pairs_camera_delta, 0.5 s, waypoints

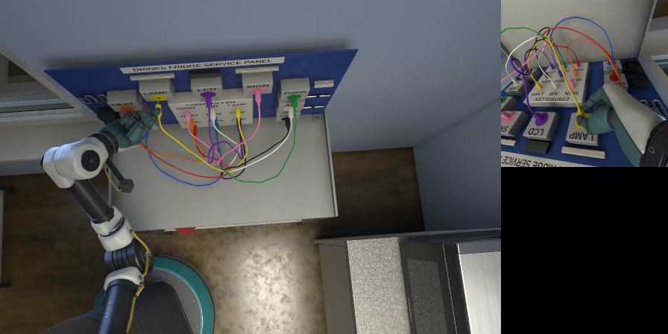R -228 -128 972, 66 -72 21, -18 13 98, 0, tips 17 38 124, 15 60 126, 7 45 63, -10 43 56, -22 42 50. Base. Camera 1270, 0 -18 -98

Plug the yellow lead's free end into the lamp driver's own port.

position x=+2 y=-10 z=-1 rotation rx=-0.3 ry=+0.1 rz=-0.8 grip=-1 thumb thumb_x=-1 thumb_y=+11 thumb_z=-4 index index_x=+3 index_y=-14 index_z=-5 middle middle_x=+0 middle_y=+0 middle_z=+0 ring ring_x=+0 ring_y=+0 ring_z=+0 little little_x=+0 little_y=+0 little_z=+0 | base forward=+0 left=+0 turn_left=+0.0
